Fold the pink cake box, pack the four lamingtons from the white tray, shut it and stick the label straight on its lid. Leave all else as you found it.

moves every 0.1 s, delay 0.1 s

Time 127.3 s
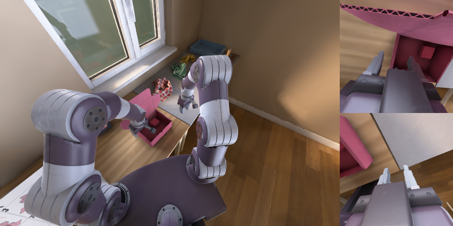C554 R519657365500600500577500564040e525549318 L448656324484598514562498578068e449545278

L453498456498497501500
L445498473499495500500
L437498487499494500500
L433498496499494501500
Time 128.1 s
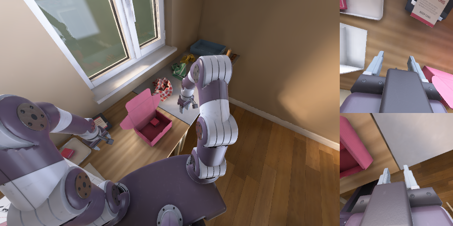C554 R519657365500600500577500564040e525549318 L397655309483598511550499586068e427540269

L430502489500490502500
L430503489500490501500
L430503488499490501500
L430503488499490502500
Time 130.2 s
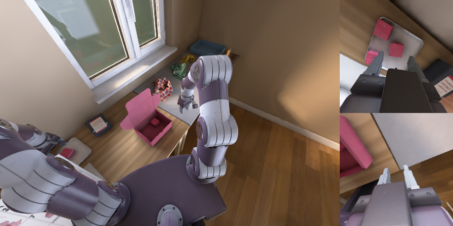C554 R519657365500600500577500564040e525549318 L336664301480598504521500598068e391558272

L497543501500498500497
L500528499501499501496
L501514499501500501500
L502504499500500500497
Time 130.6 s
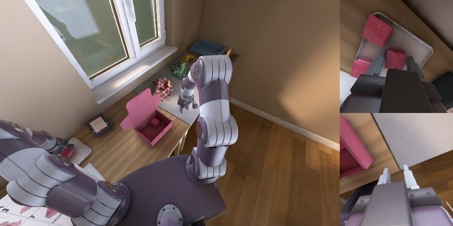C554 R519657365500600500577500564040e526549318 L335679301480598504518500598064e385569276

L501500499500500500500
hold
L501499500500500501497
L501499500
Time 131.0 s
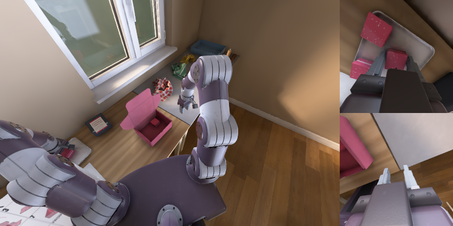C554 R519657365500600500577500564040e525549318 L335680301480598504518500598058e384570276

L501499499500500500497
hold
L501499499500500500497
hold
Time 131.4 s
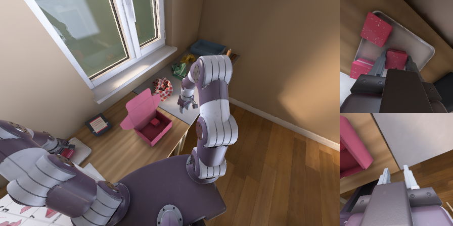C554 R519657365500600500577500564040e525549318 L335680301479598504518500598052e384570276

L501498500500500500497
hold
L500499500
hold
hold
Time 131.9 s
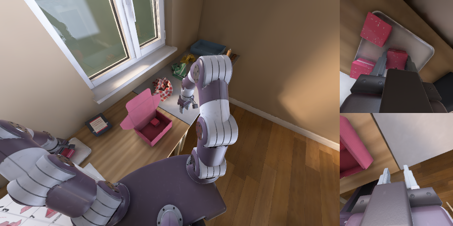C554 R519657365500600500577500564040e525549318 L335680301480598503518500598049e384570276

L503473499
L509448499
L525448500500502500497
L541464500500504500509
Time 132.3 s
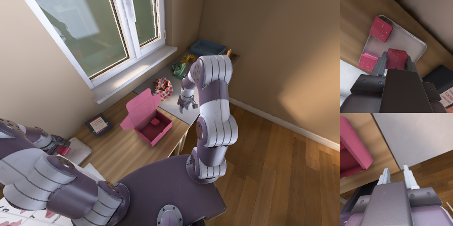C554 R520657365500600500577500564040e526549318 L338666301479598504518500598049e389562274

L554477501500505499500
L564485501500505499497
L569489501500505499500
L570490501499506499500
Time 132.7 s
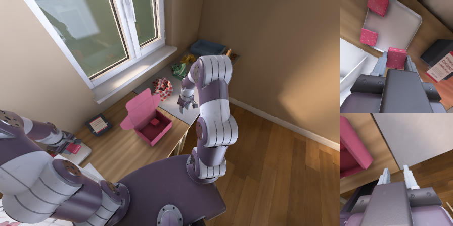C554 R519657365500600500577500564040e525549318 L361657302479597506525500597048e405549271

L570493502499507499500
L570496503500509499500
L571498505500510498500
L570500505500511498500
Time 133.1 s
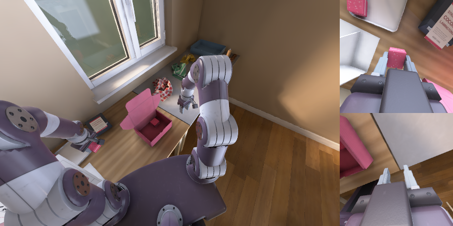C554 R519657365500600500577500564040e525549318 L391655304479597508536500593046e422541267

L569501505500512498500
L571502506500512498500
L570502508500512498500
L567502511500511498500
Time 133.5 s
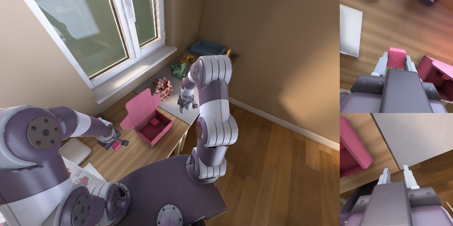C554 R519657365500600500577500564040e525549318 L421655307481598511551501586046e436540265

L564502520500509498500
L558502529500506498500
L555502539500504498500
L552502545500503498500
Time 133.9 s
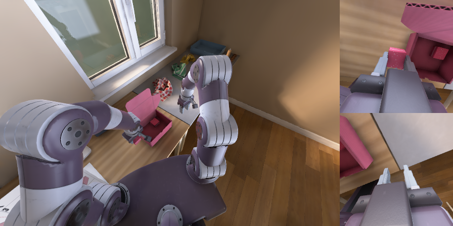C554 R519657365500600500577500564040e525549318 L447656317482598512561501580046e447542270

L551502548
L550502548501502499500
L550501548501502499500
L547501545501502499500
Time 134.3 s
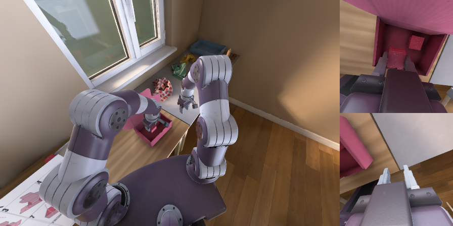C554 R519657365500600500577500564040e525549318 L468656338482598512563501578046e458550283

L530501528
L511500509
hold
hold
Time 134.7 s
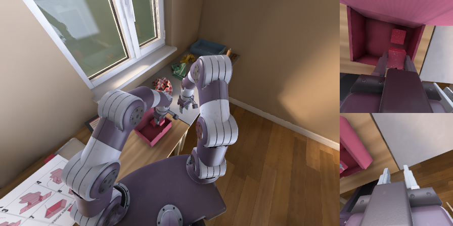C554 R519657365500600500577500564040e524549317 L478657347483598513563501577046e465558291

hold
hold
hold
hold
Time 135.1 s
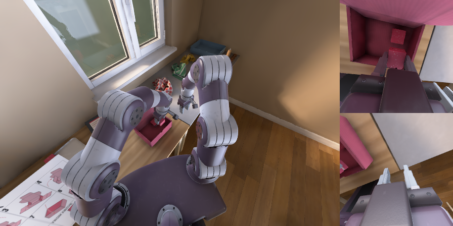C554 R519657365500600500577500564040e525549318 L479657348483598513564500577046e465558291

hold
hold
L499499499
L498499499
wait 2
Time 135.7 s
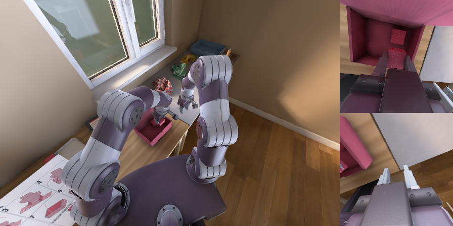C554 R519657365500600500577500564040e525549318 L478657348484598513564500577046e465558291

hold
L500518497500501500500
L500538496
L500546497500501500500
L500544499
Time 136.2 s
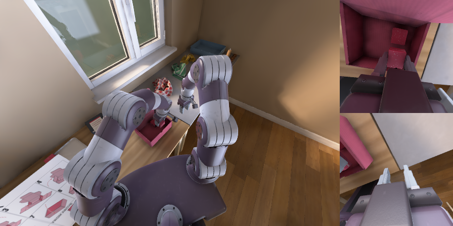C554 R519657365500600500577500564040e525549318 L478665347483598513564501577046e466562294

L499533498
L499520498501500499514
L499510498
hold
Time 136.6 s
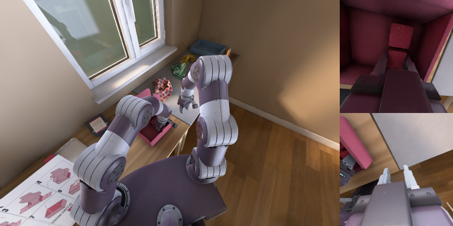C554 R519657365500600500577500564040e525549317 L478679347484598513565500576059e468570299

hold
hold
L500499499
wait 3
L499471499500500500503
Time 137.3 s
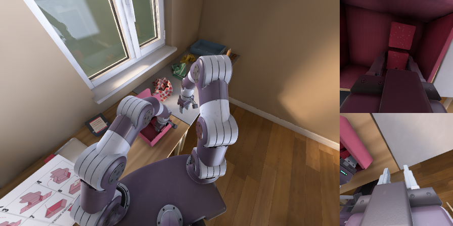C554 R519657365500600500577500564040e525549318 L478681347484598514565500576060e468571299

L498445497
L491444490
L480458480
L467474468
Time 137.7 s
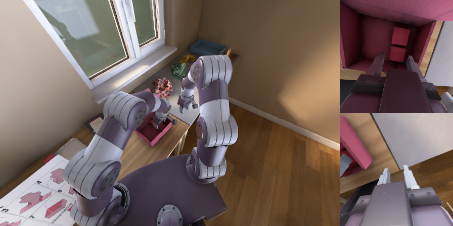C554 R519657365500600500577500564040e525549318 L477664345484598514565499576063e465560292

L457488459499499500505
L453495454
L451496451
L451496451
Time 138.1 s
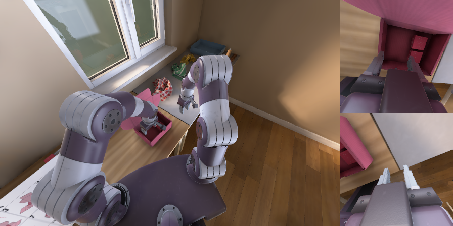C554 R519657365500600500577500564040e525549318 L460657330485598514564499577068e454548279

L450496454499499501500
L447497464499498501500
L443498476499497501500
L438498490499496501500
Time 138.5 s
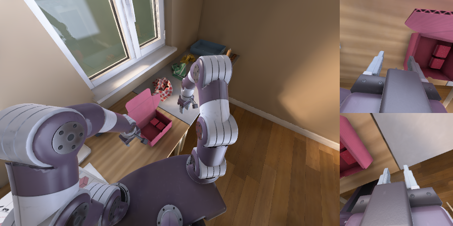C554 R519657365500600500577500564040e525549318 L439656312485598514564499577068e443542267

L435498500499496501500
L433498504499496501500
L432498505500496502500
L432498505500496502500
